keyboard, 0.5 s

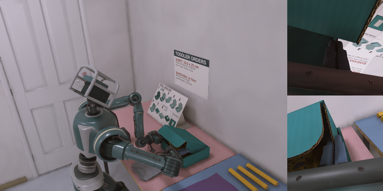R 197 938 1223, 91 2 41, 41 8 -91, 3. L 87 940 1430, 86 3 51, -51 7 86, 2. Base. Camera 1055, -3 41 91, 100 8 0

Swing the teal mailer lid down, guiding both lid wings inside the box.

R> f3 s1 l1 L> a1 f3 i1 l1 z20
